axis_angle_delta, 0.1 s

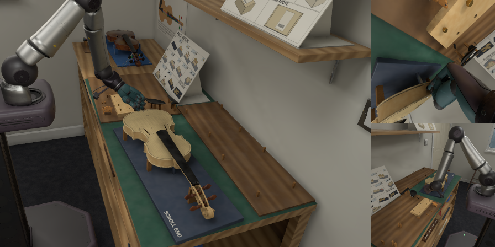R 494 -14 85, 29 -93 -23, 64 37 -67, 0, tips 21 44 80, 18 42 122, 6 43 74, -10 40 66, -22 39 60. Base. Camera 150 -1194 775, 37 77 -52, 92 -39 8

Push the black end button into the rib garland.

position: 0.0 1.0 0.0; rotation: -0.96 0.22 0.15 0.1; thumb: 0.1 0.1 0.1; index: 0.0 -0.1 -0.1; middle: 0.0 0.0 0.0; ring: 0.0 0.0 0.0; little: 0.0 0.0 0.0
base: 0.0 0.0 0.0
